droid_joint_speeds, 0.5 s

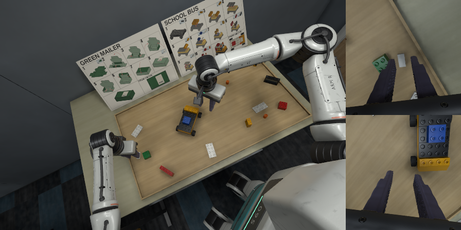R joints 112 52 -106 103 -77 88 -47, 456 -263 116, 0 0 -100, 100 9 0, 40. L joints 99 8 -109 47 108 -84 -15, 608 100 62, 0 0 -100, 79 61 0, 30. Torso joints 282. Base. Camera 270 26 811, 37 -22 -90, -78 -60 -17

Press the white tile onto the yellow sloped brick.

[0.00, 0.00, 0.00, 0.00, 0.00, 0.00, 0.00, 0.68, -0.14, -0.01, -0.01, -0.02, -0.08, 0.11, -0.02, 0.77, 0.000, 0.000, 0.000, 0.000]
